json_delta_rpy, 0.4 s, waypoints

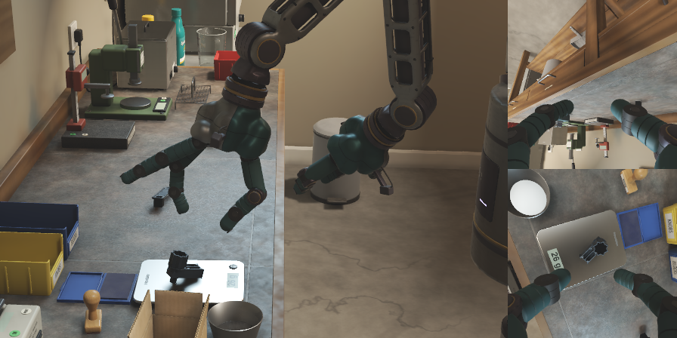R 790 278 168, 29 11 -95, 93 -25 25, 69, tips 0 -50 231, 37 164 207, 0 47 234, -37 162 209. L 557 10 122, 51 -49 -71, 70 71 1, 60, tips 0 45 232, 37 -164 207, 0 -43 235, -37 -164 207. Camera 656 1803 910, 2 -92 -39, -100 -3 2

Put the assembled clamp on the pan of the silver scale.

{"right": {"position": {"x": -58.3, "y": -37.9, "z": 60.0}, "rotation": {"roll": 2.8, "pitch": -0.3, "yaw": 0.5}, "thumb": {"thumb_x": 0.0, "thumb_y": -0.2, "thumb_z": -0.1}, "index": {"index_x": 0.0, "index_y": -0.7, "index_z": 0.5}, "middle": {"middle_x": 0.0, "middle_y": 0.6, "middle_z": -0.1}, "ring": {"ring_x": 0.0, "ring_y": 2.3, "ring_z": -2.1}}, "left": {"position": {"x": -0.1, "y": 0.0, "z": 0.1}, "rotation": {"roll": 0.1, "pitch": 0.0, "yaw": 0.1}, "thumb": {"thumb_x": 0.0, "thumb_y": 0.0, "thumb_z": -0.6}, "index": {"index_x": 0.0, "index_y": 0.9, "index_z": 0.5}, "middle": {"middle_x": 0.0, "middle_y": -0.1, "middle_z": 0.1}, "ring": {"ring_x": 0.0, "ring_y": 0.1, "ring_z": 0.1}}}
